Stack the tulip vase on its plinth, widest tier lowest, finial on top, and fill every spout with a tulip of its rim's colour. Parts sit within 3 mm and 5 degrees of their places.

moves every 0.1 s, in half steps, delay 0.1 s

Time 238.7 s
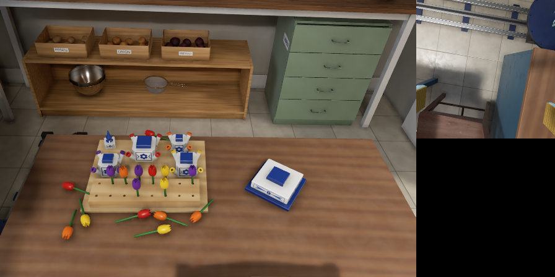C542 R410649311500600500493500600176e366465358

hold
B500504500
B500513500
B501525500
B501537500
B501547500
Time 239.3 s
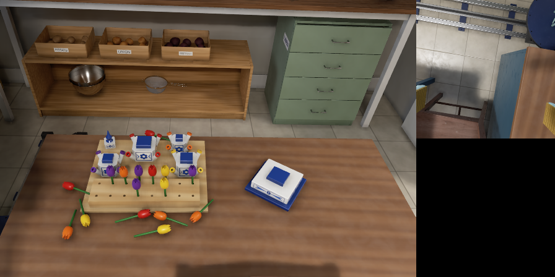C542 R410649319500600501493499600176e366465364

B502554500
B502557500
B501557500
B501554499
B502549499
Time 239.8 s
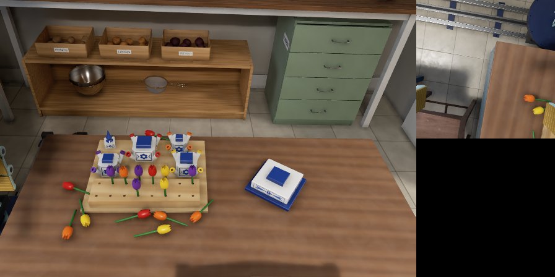C542 R408649349500600500493500600176e365465393

B501540500
B501529500
B501517500
hold
hold
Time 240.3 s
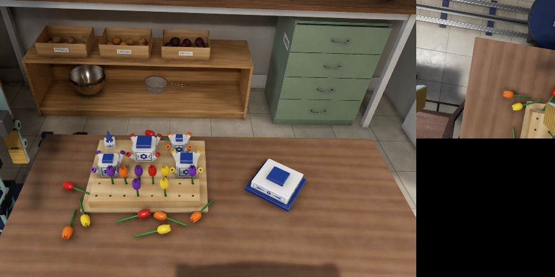C542 R408649366500600499493501600176e364465413

hold
hold
hold
hold
R509488517500494498460
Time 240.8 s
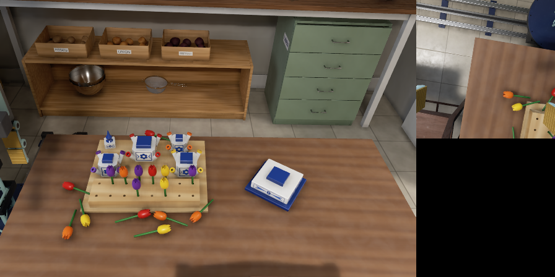C542 R408649365500600500493500600176e364465413

R519476537501484496460
R535484569504470497460
R552504592509460496500
R561518609513454495460
R560524613515448495460
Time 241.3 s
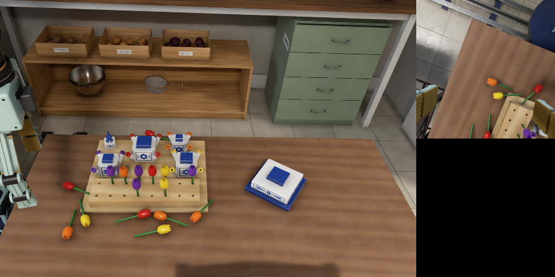C542 R417647382502600504468497595143e367462421

R562528615515446493460
R564532614517446491471
R562534615519446490500
R562534613518446488500
R562536613518448487500
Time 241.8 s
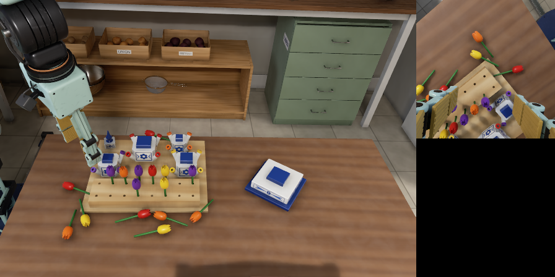C542 R434655414501599516425491565093e382467430

R560536613517448485500
R562538613515450483500
R562540613515452483500
R559544611515454483500
R558548605514458485500
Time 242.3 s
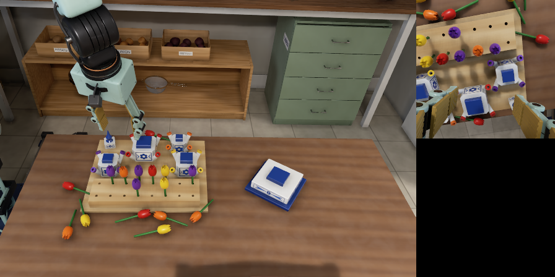C542 R450666445501596527402495520093e400477440

R547550589512466490500
R537550566509478492500
R521548537507490495500
R509542515
R500526502504500497500
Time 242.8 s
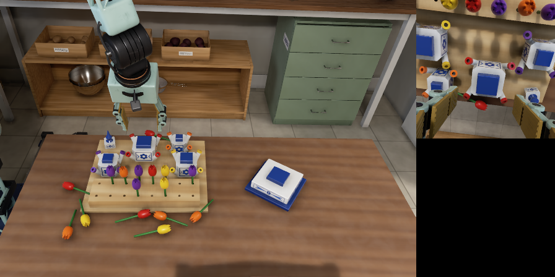C542 R460679463498594533400499496093e416490449

hold
hold
hold
hold
hold
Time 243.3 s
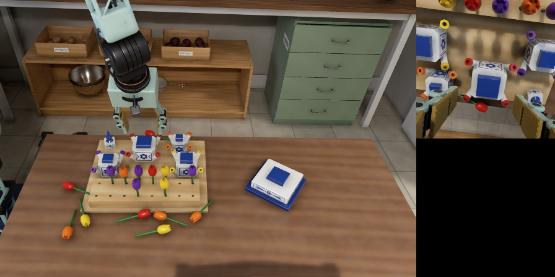C542 R460681463499594534400500496093e418492448

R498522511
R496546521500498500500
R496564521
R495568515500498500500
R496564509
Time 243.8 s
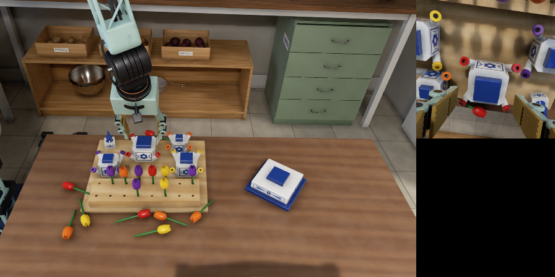C542 R459692467498594534400500495093e423499449

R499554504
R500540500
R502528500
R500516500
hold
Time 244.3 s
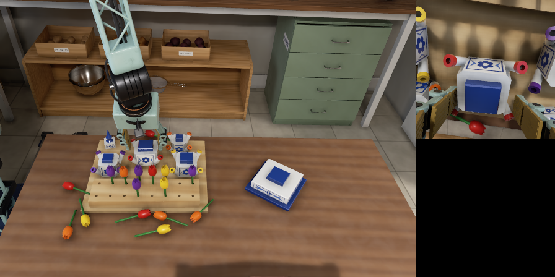C542 R459703468499594535400500495093e430510447

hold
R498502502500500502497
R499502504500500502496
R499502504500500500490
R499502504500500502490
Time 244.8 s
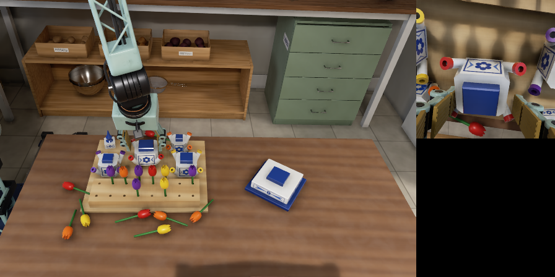C542 R459704467499594535400501495088e431510446

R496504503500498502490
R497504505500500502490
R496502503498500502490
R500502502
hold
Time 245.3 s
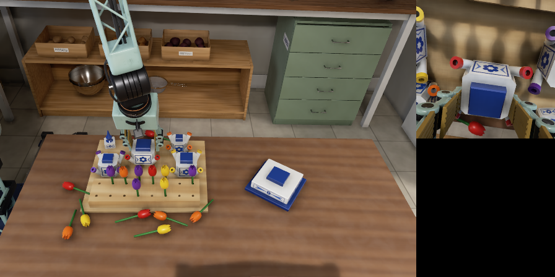C542 R459704468499594534400500495073e431510447

hold
R502476502500500500500
R508448499
R531428492500506498500
R563424486501512496500
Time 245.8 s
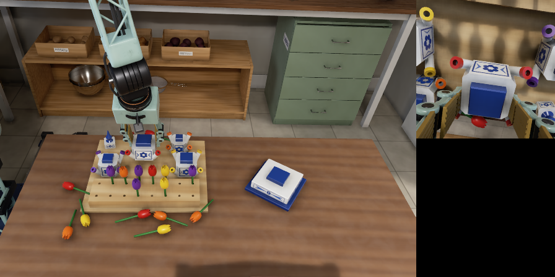C542 R460696467500594534400501496073e428506448

R590430481504516497500
R607438476504518497500
R617450472504518497500
R621458473504520497500
R624468475504522499500
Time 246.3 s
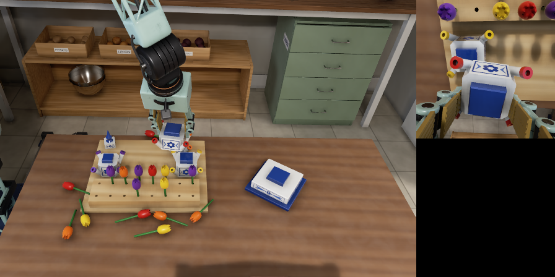C542 R487680461504593536401500511073e424500449

R625476475502522500500
R625482473500522498500
R625488475498522498500
R627494474498522498500
R627502474496522499500
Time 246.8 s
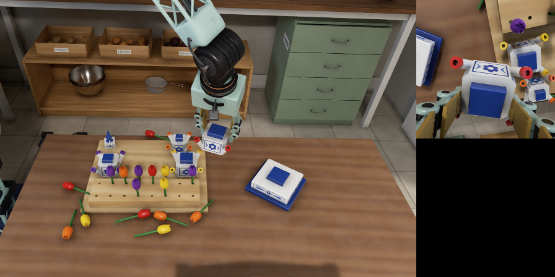C542 R521674454506594534405495530073e432512447

R627508474493522497500
R627514474493522495500
R627524474493522493500
R620534478494520491500
R599544484494516489500
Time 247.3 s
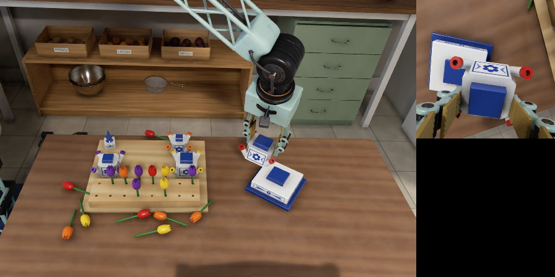C542 R556677446508596527413493548073e445540448

R575550488495510487500
R544548494
R518542497
R504524499
hold
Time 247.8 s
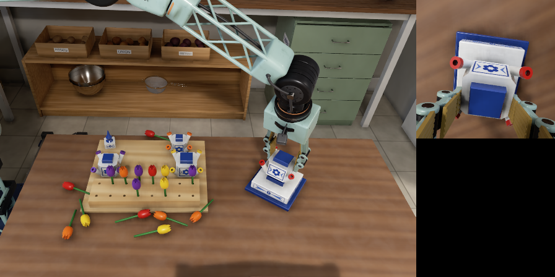C542 R569690443514596525415499553073e452562448

hold
hold
R498506500507500495500
R498514500512500490500
R498518498510500490500
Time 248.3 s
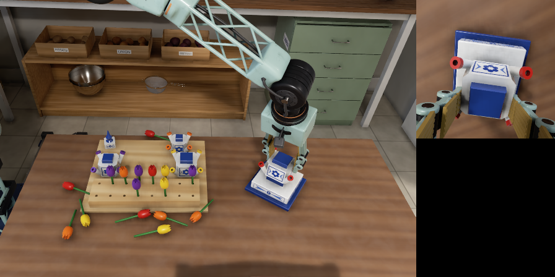C542 R569691444517595527415500553073e451561447

R498520498
R500518498
R500514500
R500506500
hold
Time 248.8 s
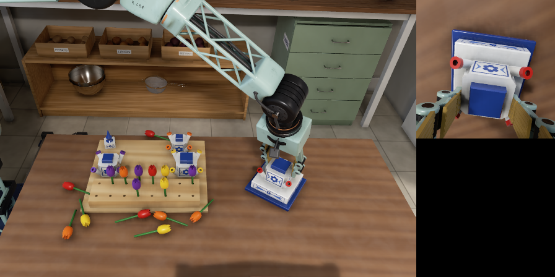C542 R569696443520593530415501553073e451562444

hold
hold
R500502500500500500513
hold
hold
hold
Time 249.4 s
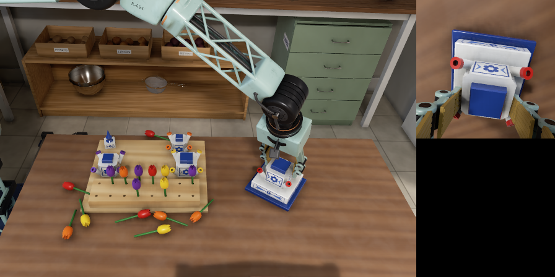C542 R569696443520593531415501553085e451563444

hold
hold
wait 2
R500474500
R498450500
R484438501498498500500
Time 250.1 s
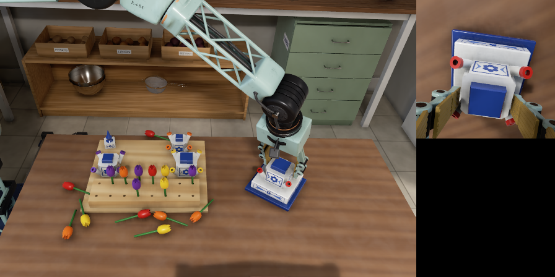C542 R569695443520593531415501553086e451561444

R466446504496492501500
R434456508493484503500
R406464511491480504500
R389476515489476504500
R381484514489472506500
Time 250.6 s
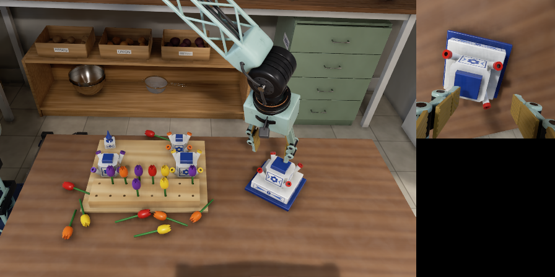C542 R555681445519594528411505545086e444537447

R381490516489468508500
R381496516488466510500
R381500516488466510500
R381502516490468510500
R383508516492470510500
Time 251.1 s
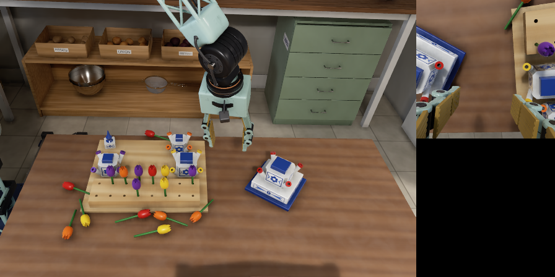C542 R523679448512597521402508518086e433512451

R389516517494472511500
R411528514496478513500
R437538510498486513500
R467542506500494512500
R490538502
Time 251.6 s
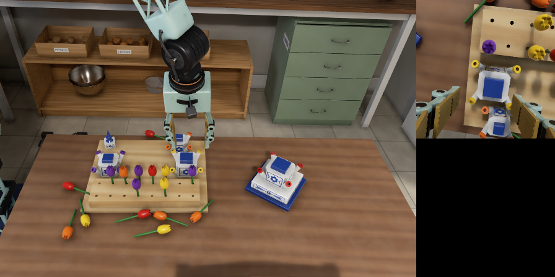C542 R496684452503598517400504496086e428504453

R500522500
hold
R500500500
hold
hold
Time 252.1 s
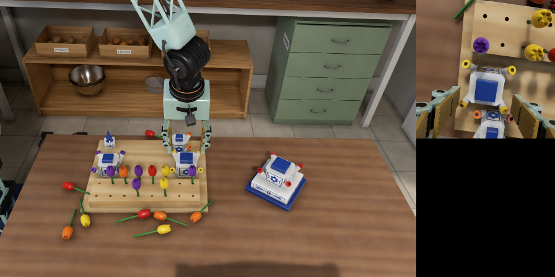C542 R495689452499598517400500495086e431508453

hold
R500522500
R500546500
R500556500
R500548500
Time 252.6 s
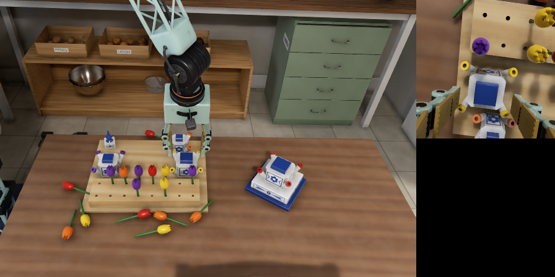C542 R495694452499598517400500495086e433512452

R500538500
R500530500
R498514500
hold
hold
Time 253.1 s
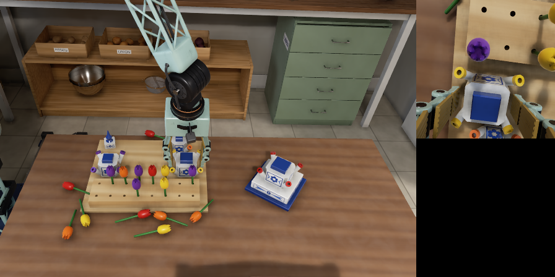C542 R495704452499598518400500495086e437519451

hold
R500500500500498500471
hold
R500500500500500500500
hold
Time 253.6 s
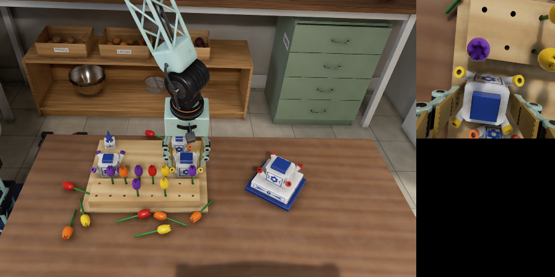C542 R495704452499598517400500494083e437519451

hold
hold
hold
R502500500500500500492
hold
hold
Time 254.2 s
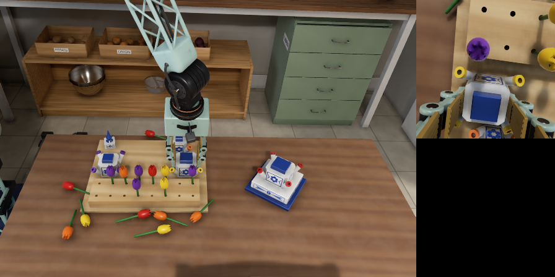C542 R495704452499598517400500495065e437519452

hold
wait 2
R502474500
R508446499500504498500
R535428493500514502500
R569430489503526507500
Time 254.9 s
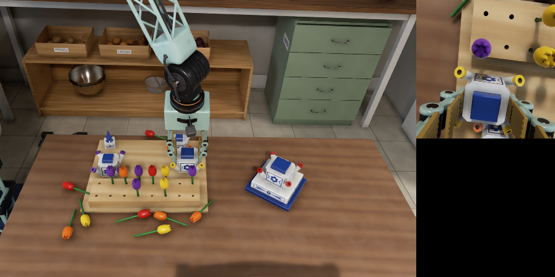C542 R496696452501599517400501498065e435515452

R597442484505536513500
R614448481503542514500
R625454481500546510500
R627458482497544507500
R627460481496540501500
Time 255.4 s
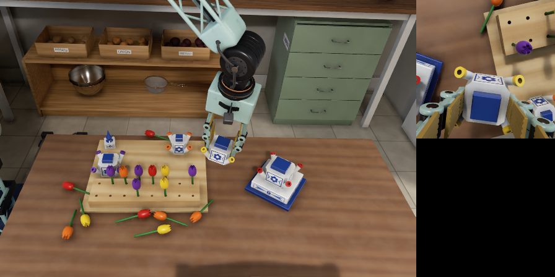C542 R525680447494598519407487534065e439523452

R629464480495534497500
R629470480494522487500
R625478481494510479500
R605494485496504476500
R581514489496500480500
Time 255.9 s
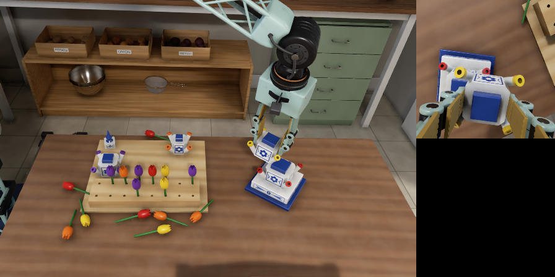C542 R558672442502599515416493553065e448545452

R548530495497500486500
R520534498
R504522499
R500506500
hold
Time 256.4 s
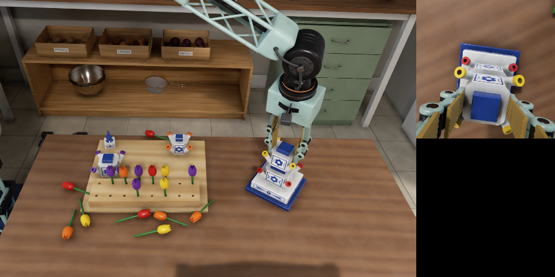C542 R567678441509599514415500553065e451555452

R500498500500500500500
R500500500
R500506500
R500514500
R500520500
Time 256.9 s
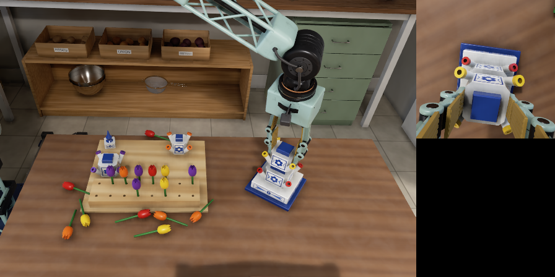C542 R567679441509599514415500553065e451555452

R500520500
R500516500
R500512500
hold
R500502500
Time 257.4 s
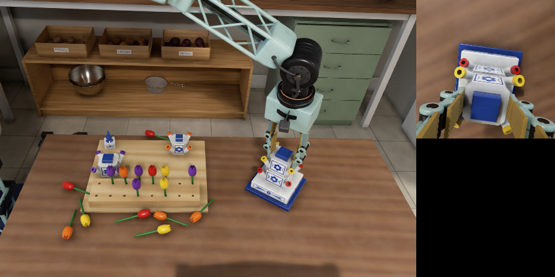C542 R567684441509599514415500553065e452558452

hold
hold
R500504500500500500513
hold
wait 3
R500498500
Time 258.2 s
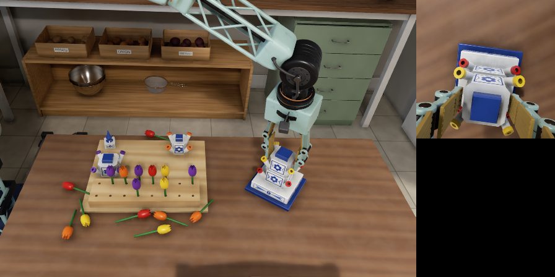C542 R567684441509599515415500553078e452559452

hold
hold
R500474500
R498448500498500500500
R482442501494500503500
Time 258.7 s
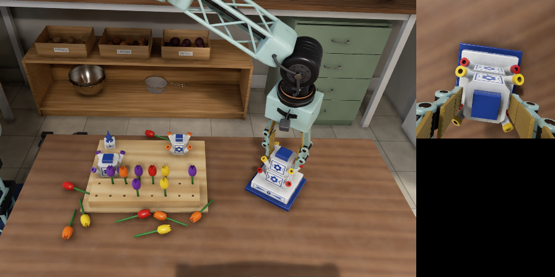C542 R567680441509599514415500553078e451557452

R462460503489500506500
R430474505480500512500
R399480506468500516500
R383490507461496518500
R376496509459492518500
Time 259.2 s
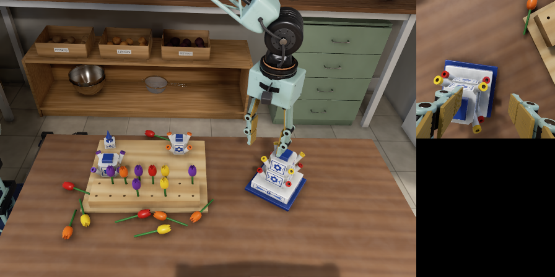C542 R549672442503600497415504553078e446534459

R375498507458488516500
R375500507460486514500
R376504509464482513500
R376506509467478510500
R375506507473476509500
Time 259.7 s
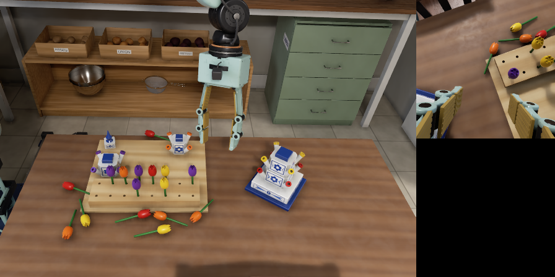C542 R515672444499593464408514537078e435510477

R375508507477474508500
R377510507485476509500
R377512509491476508500
R377512507498478509500
R376514509504480509500
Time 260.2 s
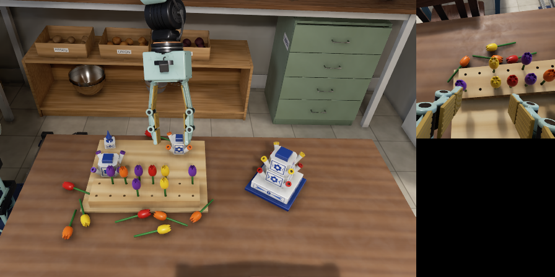C542 R481675446509587452402516511078e425495486

R375516507508484511500
R375518507512486512500
R377524507515490514500
R381528506515494516500
R397534505511496516500
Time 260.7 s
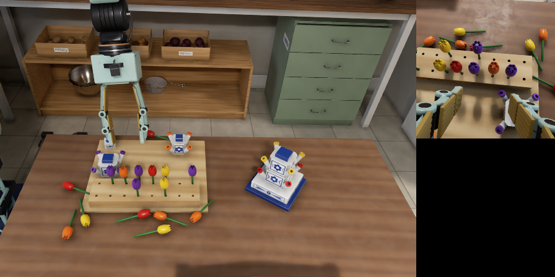C542 R447679449510591461401509496078e418486483

R423540504509500517500
R453544501505502513500
R481540497
R494526499501502506500
hold
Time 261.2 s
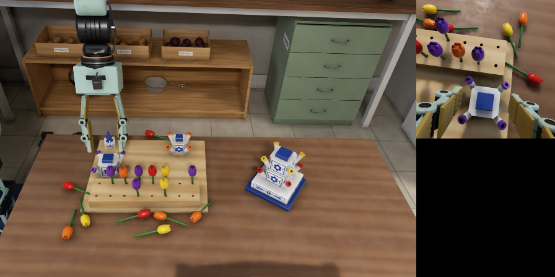C542 R433689450503594465400501495078e422491479

hold
hold
R500524500
R500548500
R502556500500498500500
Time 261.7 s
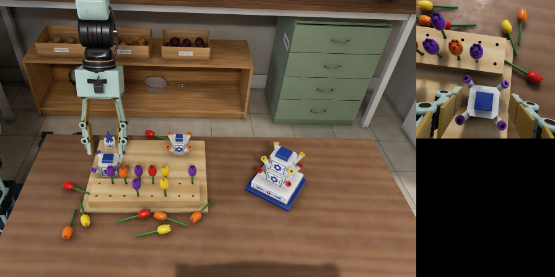C542 R433693449501594466400500495078e425494479

R500548500
R500536502
R502528502
R500512500
hold
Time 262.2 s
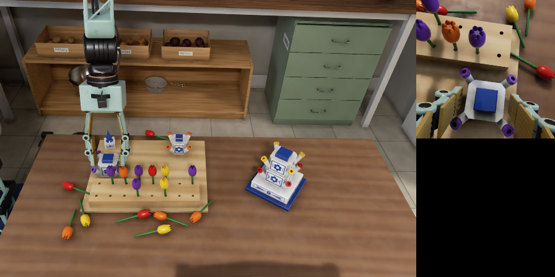C542 R433704450501594465400499495078e433506479

R502500500
hold
hold
hold
R500500500500500500471
hold
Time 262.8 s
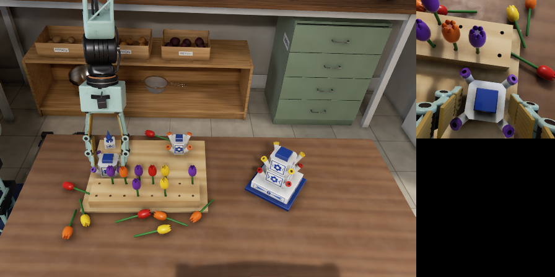C542 R434704449502594466400500495078e433506478

hold
hold
hold
hold
R500500500500500500491
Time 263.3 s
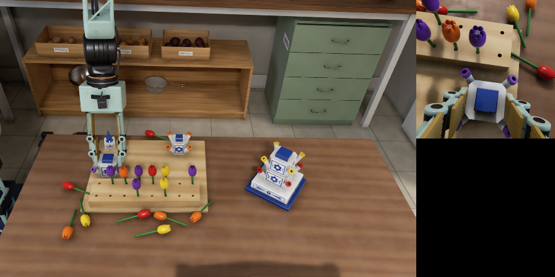C542 R434704450502594466400500494057e433506478

hold
hold
hold
hold
hold
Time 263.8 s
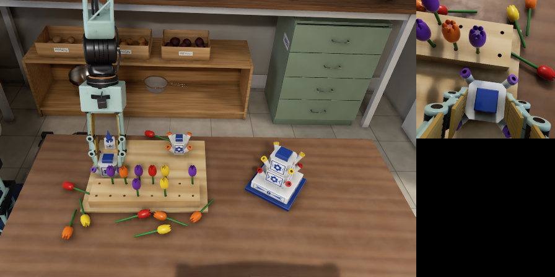C542 R434704450502594466400500494057e433506478

R502474500500500498500
R506446499
R526426499497492496500
R554422496493484495500
R577424496489482498500
